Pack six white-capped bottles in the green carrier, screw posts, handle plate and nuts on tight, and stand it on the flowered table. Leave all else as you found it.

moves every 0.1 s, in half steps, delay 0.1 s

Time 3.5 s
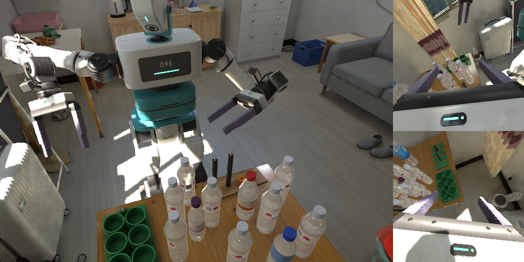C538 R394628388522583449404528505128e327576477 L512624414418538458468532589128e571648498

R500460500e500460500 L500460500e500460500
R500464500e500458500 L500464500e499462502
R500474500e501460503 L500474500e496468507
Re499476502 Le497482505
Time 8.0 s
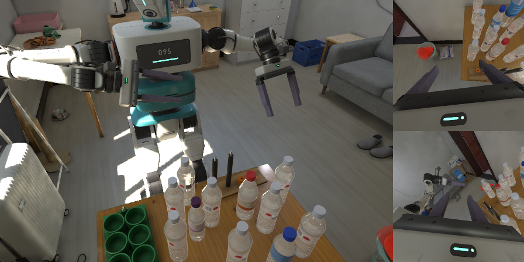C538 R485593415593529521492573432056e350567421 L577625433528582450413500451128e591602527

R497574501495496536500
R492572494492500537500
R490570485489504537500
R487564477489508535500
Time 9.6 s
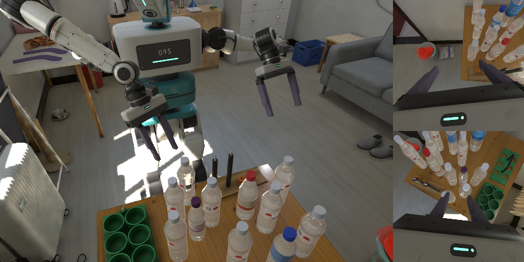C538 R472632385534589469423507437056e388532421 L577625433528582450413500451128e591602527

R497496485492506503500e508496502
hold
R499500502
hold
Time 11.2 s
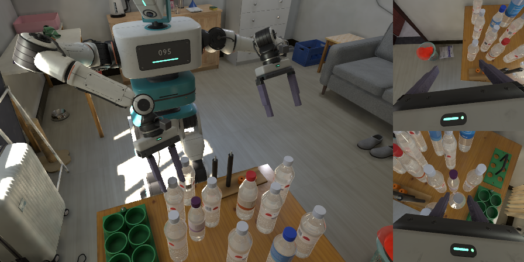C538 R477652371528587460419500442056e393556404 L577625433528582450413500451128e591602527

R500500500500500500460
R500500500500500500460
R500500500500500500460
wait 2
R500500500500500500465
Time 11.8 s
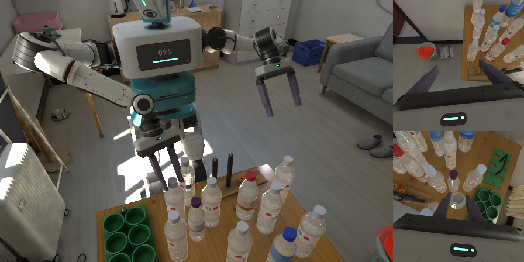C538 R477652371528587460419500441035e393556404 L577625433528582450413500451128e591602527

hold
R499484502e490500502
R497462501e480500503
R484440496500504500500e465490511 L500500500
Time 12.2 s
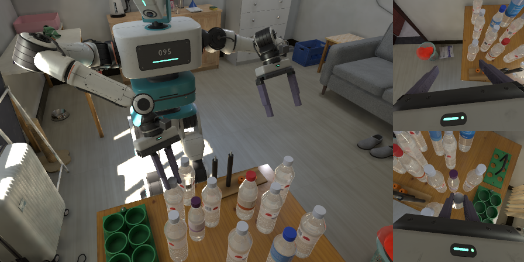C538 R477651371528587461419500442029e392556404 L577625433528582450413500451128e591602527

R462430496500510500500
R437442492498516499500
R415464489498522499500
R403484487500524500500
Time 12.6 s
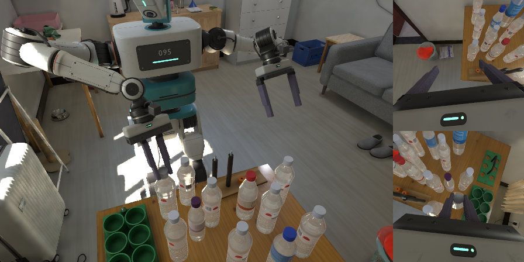C538 R467638370525587458414500449029e378553409 L577625433528582450413500451128e591602527

R398494487502526501500e424524524
R397498486499528502500
R397498489499528502500e426538529
R397498489500524500500e428544534
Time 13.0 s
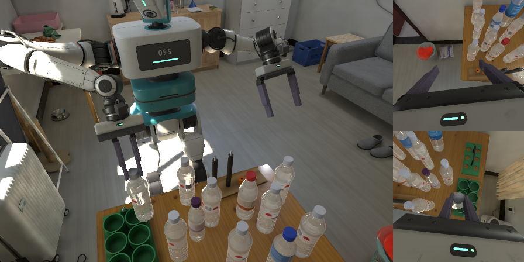C538 R447637367517587454406500465029e365557414 L577625433528582450413500451128e591602527

R400502488500522500500
R419508491499516502500
R444514495499510502500e463536523
R470512498e477530513
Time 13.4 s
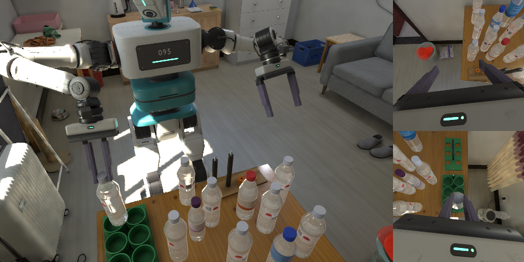C538 R426638365510587452402500480029e350566422 L577625433528582450413500451128e591602527

R489504499
R500496500500500500500
hold
hold
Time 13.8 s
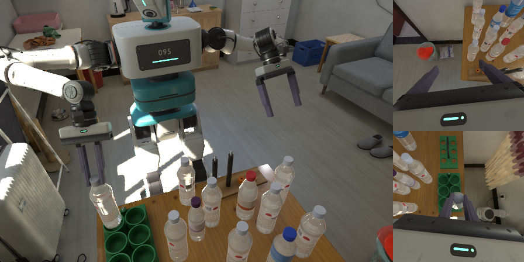C538 R422640364508587452402500483029e347570423 L577625433528582450413500451128e591602527

R501508498
R503520499
R502526501
R502522501
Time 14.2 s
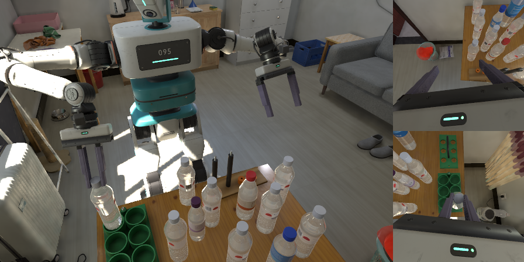C538 R422642364508587452402500483029e348571422 L577625433528582450413500451128e591602527

R499512502
hold
hold
hold
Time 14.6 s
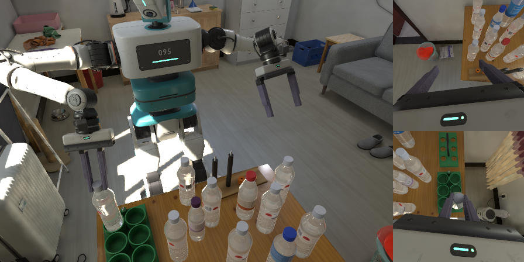C538 R422646364508587452402500482029e348572422 L577625433528582450413500451128e591602527

R500514500
R500530500
R500524500
hold
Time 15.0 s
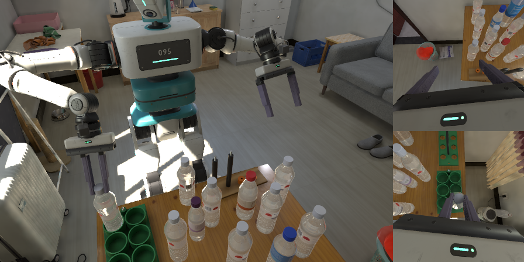C538 R422650364508587452402500482029e348573421 L577625433528582450413500451128e591602527

hold
R500502500498500499527
hold
hold
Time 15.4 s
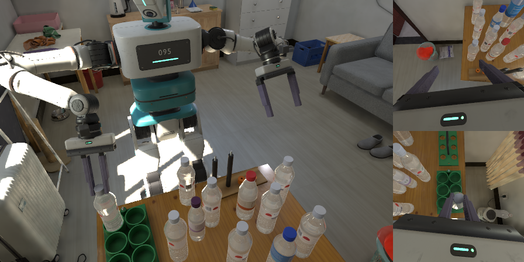C538 R422650364508587452402500482029e348573421 L577625433528582450413500451128e591602527

hold
hold
hold
R501488507
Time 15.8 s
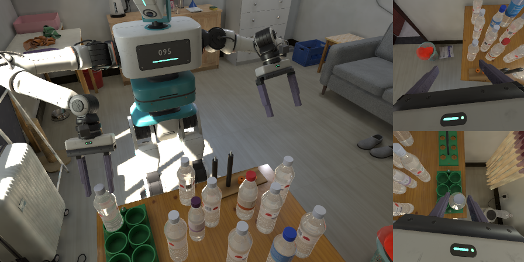C538 R422650364508587452402500482056e348573421 L577625433528582450413500451128e591602527

R502464517
R516454517500498500500e503476504
R536460505500494500500e523470487
R563474488500490500500
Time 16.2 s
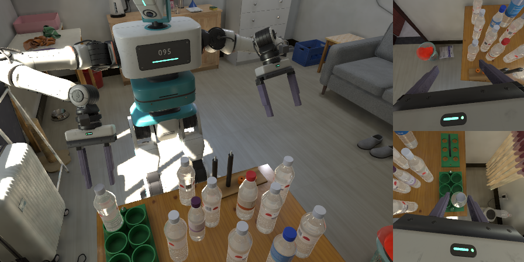C538 R425643366509587452402500481056e348571422 L577625433528582450413500451128e591602527

R585484472498486499500
R596490464498482499500
R600492464496480498500
R601490463495478497500e574484462
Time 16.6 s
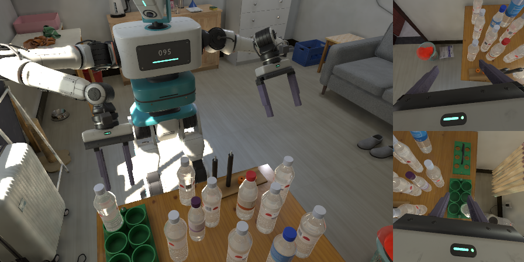C538 R444639360515586452405500470056e360566413 L577625433528582450413500451128e591602527

R601490463495478497500
R599492462496480498500
R597494461496482498500
R584502465496484498500
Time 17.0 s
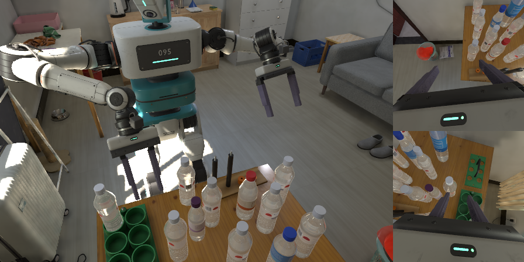C538 R468638351524585453411500454056e382564404 L577625433528582450413500451128e591602527

R560518468496490498500
R534520475498494499500
R513512489
hold
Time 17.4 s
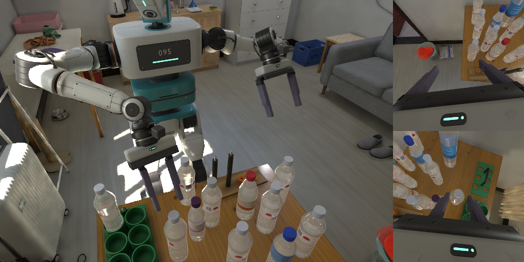C538 R477641346527585454414500450056e390566401 L577625433528582450413500451128e591602527

hold
R498500499
hold
R501502498
R505516491
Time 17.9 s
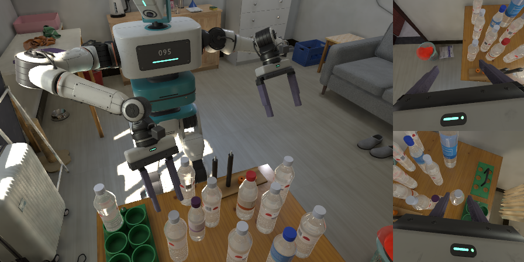C538 R477641346527584453414500449056e390567401 L577625433528582450413500451128e591602527

R511532483
R513538480e522516493
R512536481e523512494
R511528483e516516495
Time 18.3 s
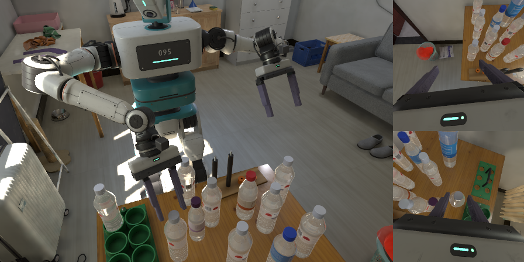C538 R479647343527584454414500450056e393570400 L577625433528582450413500451128e591602527

R507522488e512518495
R504512493e505508498
hold
hold
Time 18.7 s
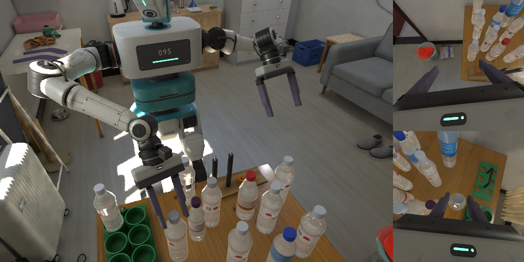C538 R481652341527584453414500449056e396573399 L577625433528582450413500451128e591602527

hold
R498500499501502498460
R498500499501502498460
R500500500500500500460
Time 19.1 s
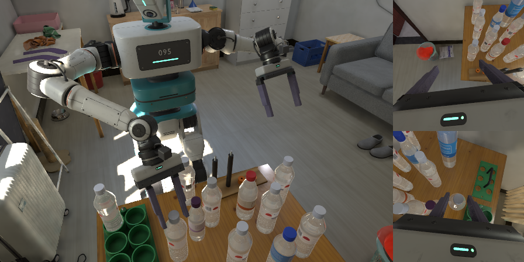C538 R481651340527584453413501450056e396573399 L577625433528582450413500451128e591602527

hold
R500500500500500500460
R500500500500500500471
R500496500
R497480501
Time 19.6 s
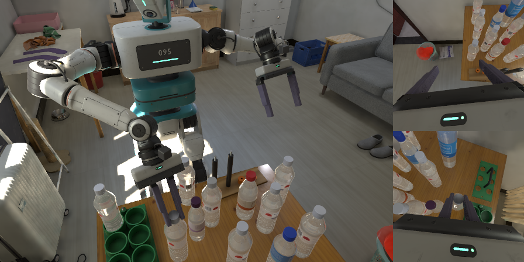C538 R481651341527584453413500450029e396573399 L577625433528582450413500451128e591602527

R493458501
R477440501498504499500
R454436505500508500500
R428450507500514500500
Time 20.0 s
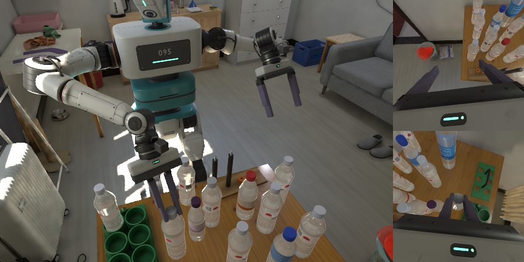C538 R478644341527584453413500451029e393569400 L577625433528582450413500451128e591602527

R414466509500518500500e434476522
R406482512500518500500e431484525
R406488512500518500500e432492525
R404496511502520501500e434500526
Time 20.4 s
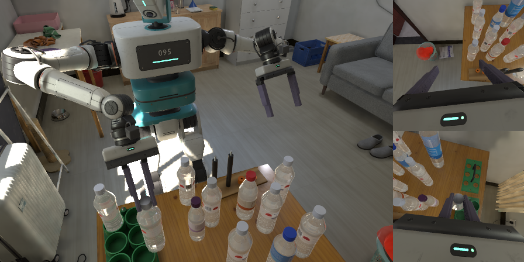C538 R461637342521584450408501462029e378565405 L577625433528582450413500451128e591602527

R405498509500520500500e437504530
R406502512500518500500e435508534
R411504510500514500500e442512533
R432510509502510501500
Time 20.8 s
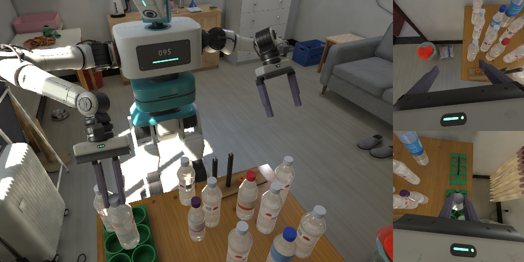C538 R439637345514584448403501475029e363566411 L577625433528582450413500451128e591602527

R456514506
R480508503499502502500
hold
hold
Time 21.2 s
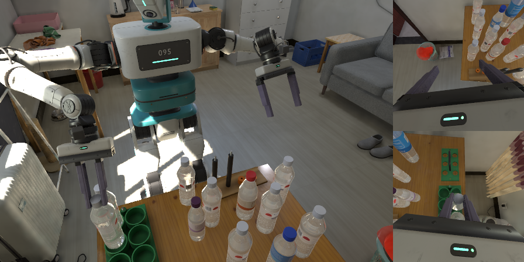C538 R429640346511585448402500480029e356568416 L577625433528582450413500451128e591602527

hold
hold
R502508501
R502520501
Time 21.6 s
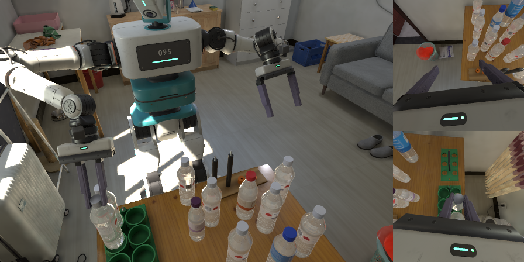C538 R429641346511584448402500480029e356568415 L577625433528582450413500451128e591602527

R500524500
R500520500
R502510501
hold
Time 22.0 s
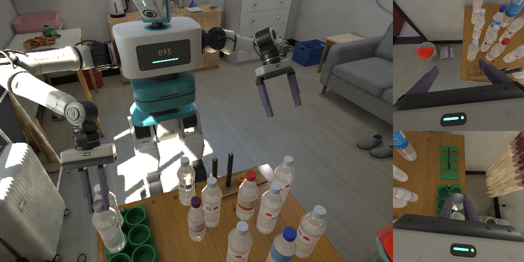C538 R429646346511585448402500480029e357570414 L577625433528582450413500451128e591602527

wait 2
R499498502
R499500502
R499514502
R500528500
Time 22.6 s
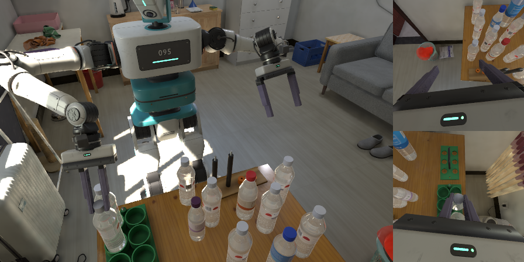C538 R429646346511584448402500480029e357570414 L577625433528582450413500451128e591602527

R500522500
hold
hold
hold
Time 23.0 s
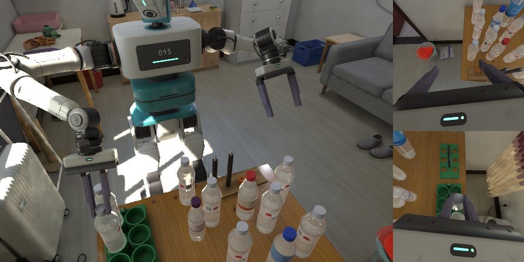C538 R429650346511584448402500480029e357572414 L577625433528582450413500451128e591602527

R500502500500500500527
hold
hold
hold
hold
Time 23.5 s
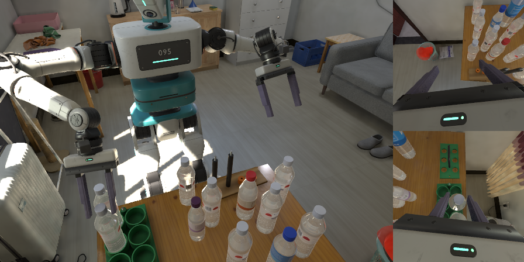C538 R429650346511584448402500480056e357572414 L577625433528582450413500451128e591602527

hold
R500486509
R500462525
R511440540500494500500e484476518
R528426551500486500500e488468519
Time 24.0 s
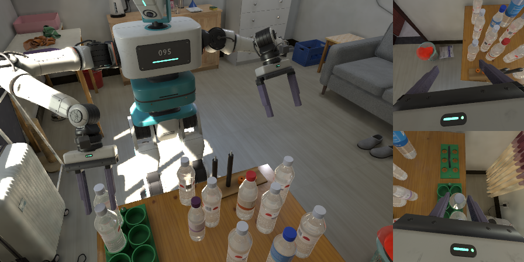C538 R429646348511584448402500480056e356571415 L577625433528582450413500451128e591602527

R546428558502480501500
R560440561502478501500
R572458565502476501500
R580480571502472501500e530474486
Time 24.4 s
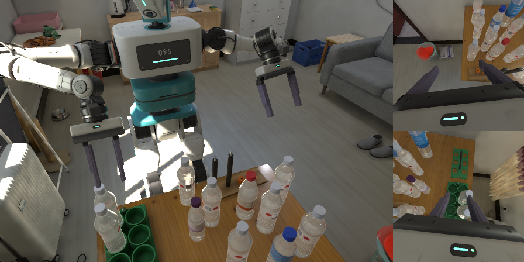C538 R438631360517584449406500467056e355565417 L577625433528582450413500451128e591602527

R583498575502472501500e537476481
R583510575502472501500e544484476
R583518575503472499500e550488474
R581522574501472498500e556488475
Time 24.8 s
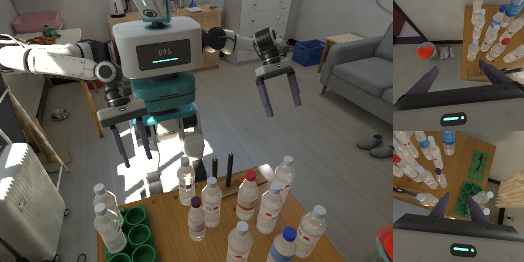C538 R458630379528585456416499446056e367559412 L577625433528582450413500451128e591602527

R581526574501474498500e566490474
R580530571502476501500
R572532556502482501500
R558534535501488498500
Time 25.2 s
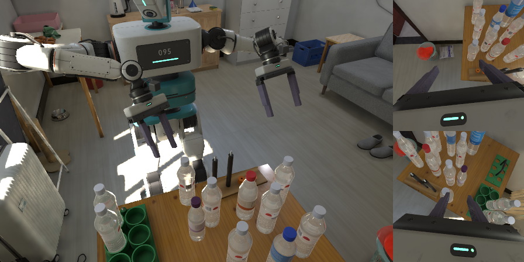C538 R474635393534585461426499433056e379557407 L577625433528582450413500451128e591602527

R536528517501492498500
R515514506
hold
hold
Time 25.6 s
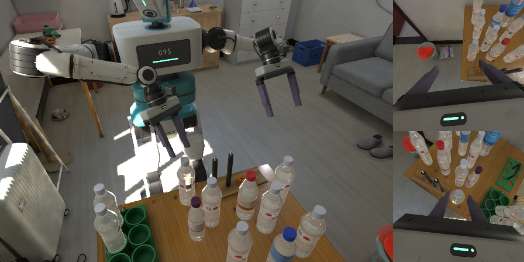C538 R482641398537586464431500428056e389560403 L577625433528582450413500451128e591602527

hold
hold
R506516492
R514532487e518514491
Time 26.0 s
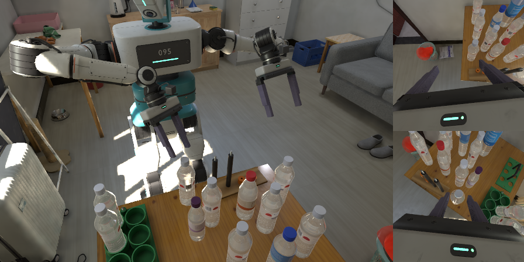C538 R483641398537586464431500428056e388560403 L577625433528582450413500451128e591602527

R516540483e523516492
R516536483
R513530489
R509522491
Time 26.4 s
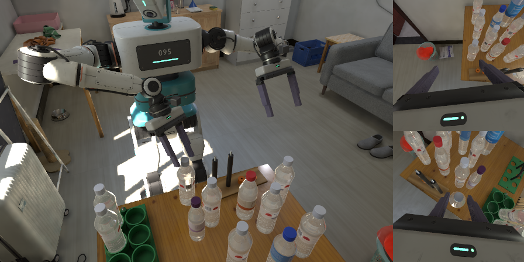C538 R486649394537586464431500428056e393564402 L577625433528582450413500451128e591602527

R505512496
hold
R500500500
hold
R500500500500500500460
R500500500500500500460
R500500500500500500460
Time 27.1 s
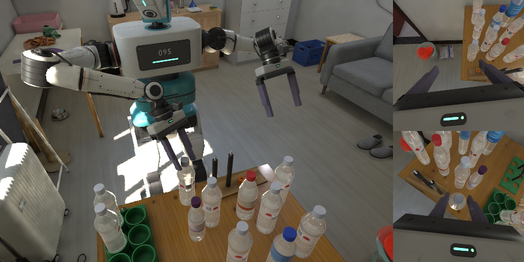C538 R487651394537586464431500428056e394566401 L577625433528582450413500451128e591602527

hold
R500500500500500500463
hold
R498496499
R497476496
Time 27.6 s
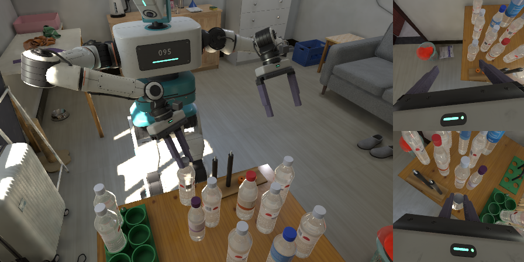C538 R487651394537586464431500428029e394566401 L577625433528582450413500451128e591602527

R495452488500502500500
R482438466498506499500
R462440444498512499500e452474518
R450454424498518499500e450482517
